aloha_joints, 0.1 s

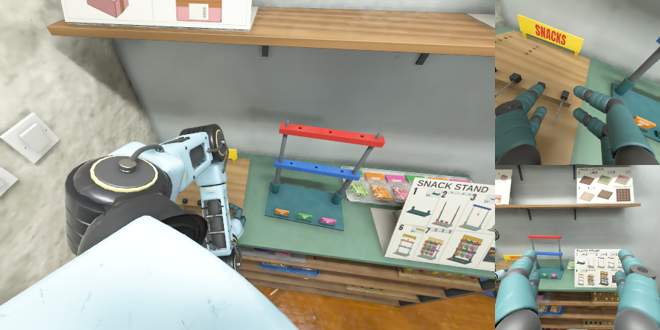R joints 53 138 -88 127 28 59 142, 331 -379 473, 74 67 -5, 67 -74 0, 112, tips 19 -66 131, 19 66 131, -19 66 131, -19 -66 131. L joints 60 37 -146 115 5 -115 -83, 287 340 101, 63 65 -42, 77 -58 26, 42, tips 18 2 128, 19 -56 131, -19 -56 131, -19 1 127. Torso joints 874. Base. Head 48 50. Camera 103 56 750, 43 48 -77, 74 -67 0
[1.044, 0.640, -2.556, 2.010, 0.088, -2.007, -1.452, 0.37, 0.018, 0.002, 0.128, 0.019, -0.056, 0.131, -0.019, -0.056, 0.131, -0.019, 0.001, 0.127, 0.932, 2.400, -1.529, 2.217, 0.486, 1.038, 2.472, 1.00, 0.019, -0.066, 0.131, 0.019, 0.066, 0.131, -0.019, 0.066, 0.131, -0.019, -0.066, 0.131, 0.874, 0.000, 0.000, 0.000, 0.839, 0.874]

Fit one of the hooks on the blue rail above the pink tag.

[0.985, 0.706, -2.588, 1.980, -0.077, -1.983, -1.725, 0.37, 0.018, 0.002, 0.129, 0.019, -0.057, 0.131, -0.019, -0.056, 0.131, -0.019, 0.001, 0.126, 0.933, 2.400, -1.530, 2.217, 0.486, 1.037, 2.471, 1.00, 0.019, -0.066, 0.131, 0.019, 0.066, 0.131, -0.019, 0.066, 0.131, -0.019, -0.066, 0.131, 0.874, 0.000, 0.000, 0.000, 0.839, 0.874]
